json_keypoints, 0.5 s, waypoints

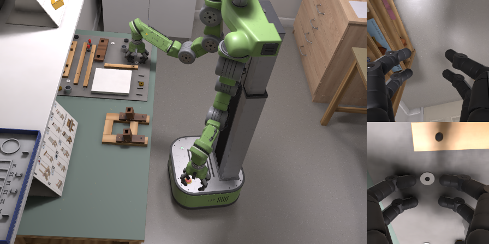R 431 -372 7, -1 -5 -100, 99 -15 0, 30, tips 19 -23 131, 18 23 130, -18 23 131, -18 -23 130. L 241 501 39, -1 0 -100, -88 47 1, 50, tips 18 33 146, 18 -33 147, -18 -33 147, -18 33 147. Base. Camera 586 1429 1579, -17 -63 -76, -98 15 10
{"right": {"points": [432.2, -365.7, 126.5, 406.8, -368.1, 6.7, 456.1, -375.8, 6.7], "thumb": [18.6, -22.7, 130.8], "index": [18.4, 23.2, 130.5], "middle": [-18.4, 23.0, 130.8], "ring": [-18.4, -23.1, 130.4]}, "left": {"points": [242.1, 501.5, 159.4, 210.1, 517.9, 39.7, 272.1, 485.1, 39.2], "thumb": [18.5, 33.0, 146.5], "index": [18.4, -33.2, 147.0], "middle": [-18.4, -33.3, 146.8], "ring": [-18.4, 33.2, 146.9]}, "base": [0.0, 0.0, 0.000]}

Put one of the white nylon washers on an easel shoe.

{"right": {"points": [431.9, -365.1, 125.1, 411.3, -368.3, 5.2, 451.2, -374.5, 5.3], "thumb": [18.5, -18.5, 130.6], "index": [18.4, 17.2, 130.3], "middle": [-18.4, 16.8, 130.8], "ring": [-18.4, -17.1, 130.4]}, "left": {"points": [241.7, 501.7, 159.4, 209.8, 518.1, 39.6, 271.9, 485.2, 39.2], "thumb": [18.5, 33.8, 146.5], "index": [18.4, -33.8, 147.0], "middle": [-18.4, -33.9, 146.8], "ring": [-18.4, 33.6, 146.9]}, "base": [-0.2, 0.1, 0.000]}
